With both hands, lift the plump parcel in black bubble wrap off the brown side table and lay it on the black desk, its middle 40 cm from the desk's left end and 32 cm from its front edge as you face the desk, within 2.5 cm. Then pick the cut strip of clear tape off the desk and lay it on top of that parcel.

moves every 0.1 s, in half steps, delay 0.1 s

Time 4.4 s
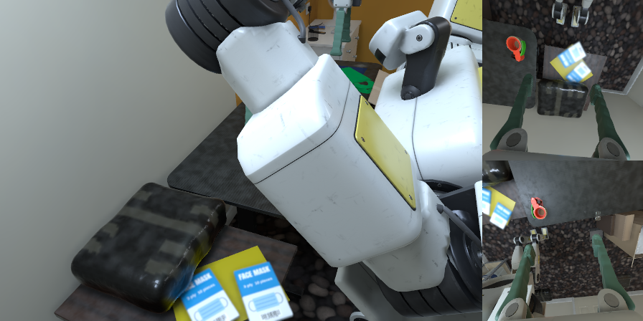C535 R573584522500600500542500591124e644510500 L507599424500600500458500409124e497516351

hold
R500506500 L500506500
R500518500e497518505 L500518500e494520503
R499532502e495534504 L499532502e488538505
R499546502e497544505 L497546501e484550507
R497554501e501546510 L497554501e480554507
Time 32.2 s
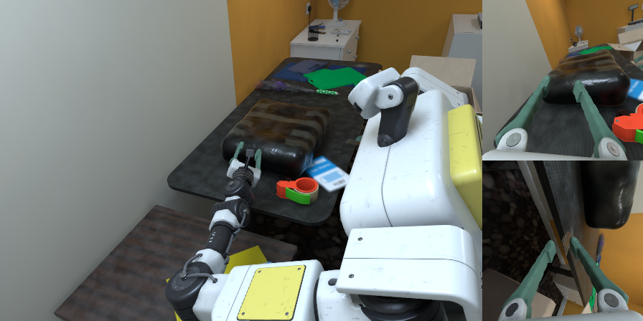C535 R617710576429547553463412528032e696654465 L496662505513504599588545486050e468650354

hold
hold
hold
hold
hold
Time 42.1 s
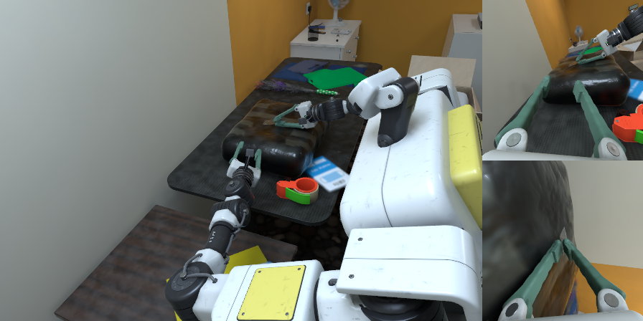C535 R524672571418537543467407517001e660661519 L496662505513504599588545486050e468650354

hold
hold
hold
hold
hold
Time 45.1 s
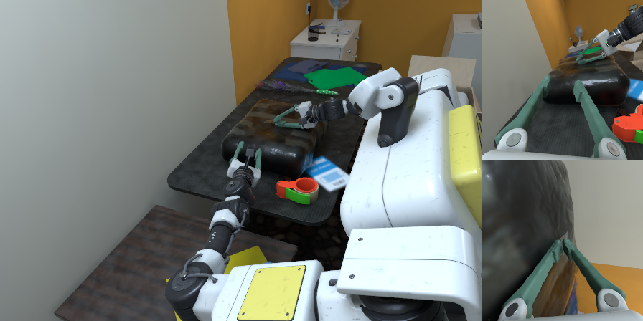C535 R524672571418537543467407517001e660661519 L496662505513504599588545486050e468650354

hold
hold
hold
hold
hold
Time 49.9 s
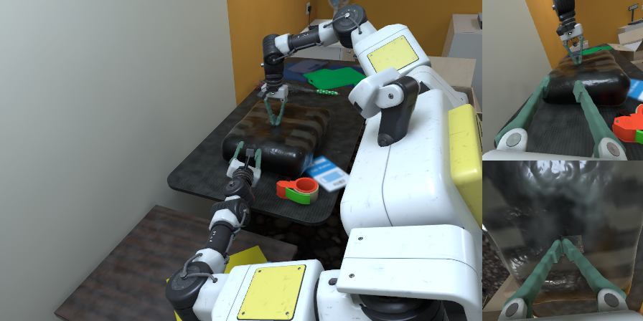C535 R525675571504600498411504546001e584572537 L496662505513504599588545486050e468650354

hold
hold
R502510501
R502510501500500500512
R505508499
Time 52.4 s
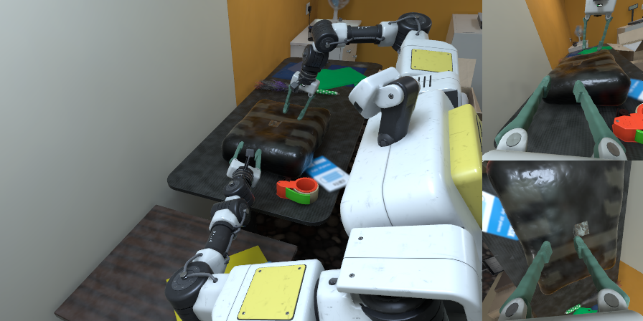C535 R541660562470594515416466543050e634582542 L496662505513504599588545486050e468650354

R505492496
R501498498
hold
hold
hold
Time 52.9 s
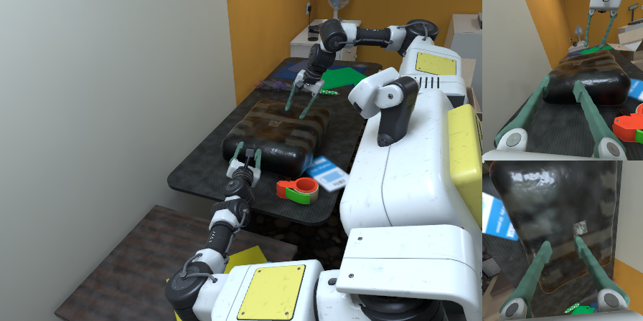C535 R543659561467593517418462543050e640587541 L496662505513504599588545486050e468650354

hold
hold
hold
hold
hold
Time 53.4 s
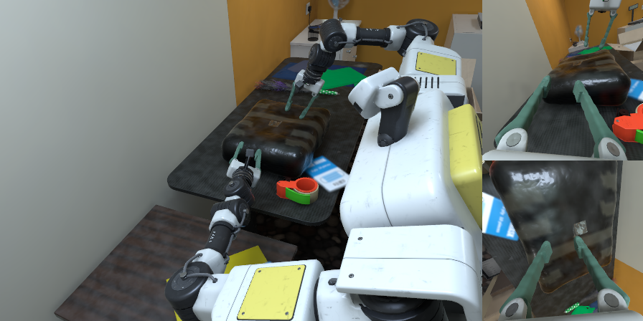C535 R543659561467593517418463543050e640587541 L496662505513504599588545486050e468650354

hold
hold
hold
hold
hold
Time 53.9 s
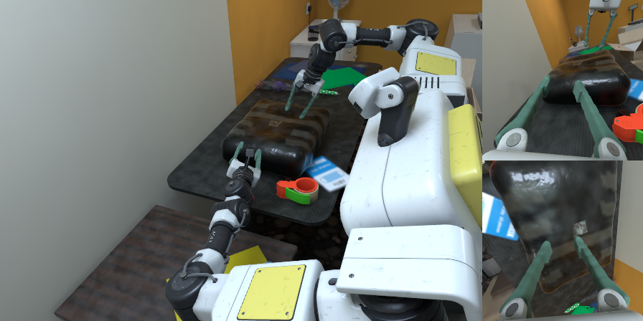C535 R543658561467593517418463543050e640587541 L496662505513504599588545486050e468650354

done
